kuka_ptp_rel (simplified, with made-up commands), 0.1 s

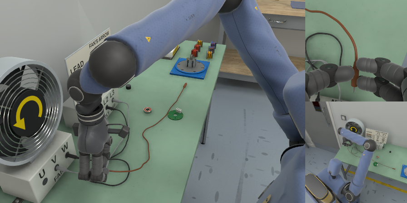R joints 141 -2 -98 98 -70 49 77, 521 259 967, -1 0 -100, -47 88 1, 2, tips 0 -14 159, 15 9 160, -15 12 160. Torso joints 322. Base. Camera 121 551 1517, 50 -65 -57, -80 -60 -1

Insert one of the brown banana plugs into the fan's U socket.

PTP_REL {A1 -1.19, A2 -1.86, A3 -1.01, A4 -2.23, A5 0.26, A6 -0.71, A7 1.59}
GRIP(0.0)
SET_thumb({thumb_x 0.0, thumb_y 2.0, thumb_z -1.0})
SET_index({index_x 0.0, index_y -1.0, index_z -1.0})
SET_middle({middle_x 0.0, middle_y -2.0, middle_z -0.1})
SET_torso({t1 1.0})
